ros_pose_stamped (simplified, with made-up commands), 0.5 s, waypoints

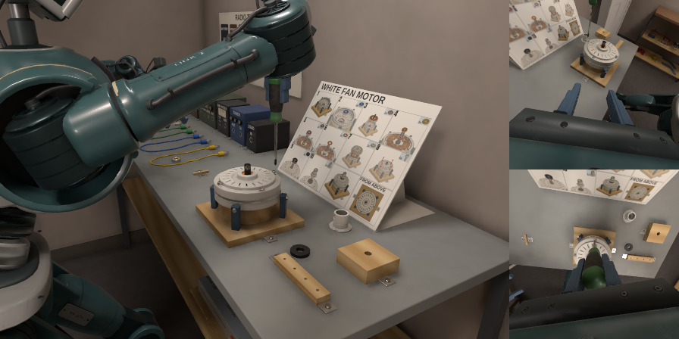R 486 -11 281, 0 0 -100, 35 -94 0, 29. L 325 230 194, 33 -77 -55, -92 -40 1, 48. Base. Camera 50 -731 436, 44 82 -36, 88 -47 0
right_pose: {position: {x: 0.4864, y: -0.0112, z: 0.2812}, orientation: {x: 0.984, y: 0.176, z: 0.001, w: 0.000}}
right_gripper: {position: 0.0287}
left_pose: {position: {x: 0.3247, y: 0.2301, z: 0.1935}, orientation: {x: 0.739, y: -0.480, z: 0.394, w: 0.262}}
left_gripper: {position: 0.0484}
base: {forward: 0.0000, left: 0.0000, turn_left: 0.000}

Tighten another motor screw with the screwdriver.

right_pose: {position: {x: 0.4816, y: -0.0125, z: 0.2701}, orientation: {x: 0.984, y: 0.181, z: 0.003, w: -0.002}}
right_gripper: {position: 0.0012}
left_pose: {position: {x: 0.3247, y: 0.2302, z: 0.1935}, orientation: {x: 0.739, y: -0.480, z: 0.394, w: 0.262}}
base: {forward: 0.0000, left: 0.0002, turn_left: 0.000}
